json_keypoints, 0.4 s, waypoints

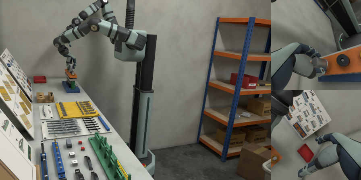R 494 -199 297, 0 0 -100, 99 10 0, 81, tips 13 -11 103, 20 89 104, 5 90 105, -9 34 56. L 462 -59 156, 1 -1 -100, 87 50 1, 29, tips 12 -18 105, 20 -60 106, 5 -60 105, -8 -34 55. Base. Camera 734 1626 470, -41 -87 -26, -91 41 8
{"right": {"points": [494.1, -198.5, 417.3, 444.4, -204.0, 297.2, 544.5, -193.7, 297.5], "thumb": [12.6, -10.6, 103.2], "index": [19.7, 88.9, 104.3], "middle": [5.5, 89.6, 105.3], "ring": [-8.5, 33.9, 55.5]}, "left": {"points": [460.8, -57.7, 276.3, 483.9, -46.5, 156.5, 441.1, -71.3, 156.1], "thumb": [12.3, -18.2, 104.5], "index": [20.4, -60.5, 105.5], "middle": [5.3, -60.1, 105.3], "ring": [-8.4, -33.9, 55.1]}, "base": [0.0, 0.0, 0.000]}

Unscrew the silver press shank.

{"right": {"points": [493.8, -198.7, 417.4, 444.1, -204.2, 297.3, 544.2, -193.9, 297.6], "thumb": [12.5, -10.3, 103.3], "index": [19.2, 89.0, 104.3], "ring": [-8.5, 33.9, 55.4]}, "left": {"points": [460.4, -57.6, 276.8, 485.0, -51.7, 156.9, 436.9, -63.7, 156.7], "thumb": [12.2, -17.8, 104.5], "ring": [-8.4, -34.2, 54.6]}, "base": [-0.1, 0.0, 0.000]}
